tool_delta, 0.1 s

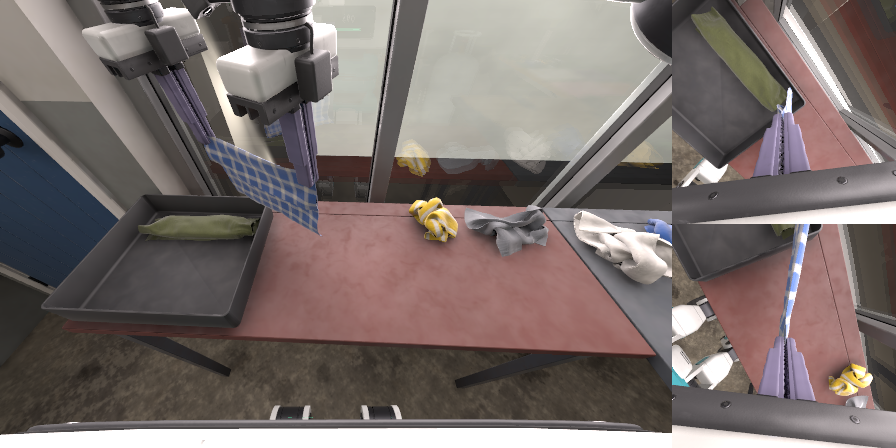R -44 209 282, 4 100 8, 51 -9 85, 2. L -249 208 407, 4 100 8, 52 -9 85, 2. Base. Head 0 49. Camera 1276, 0 75 66, 100 0 0

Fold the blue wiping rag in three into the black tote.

R501499500500500500498 L502499501500500500498 B500500546
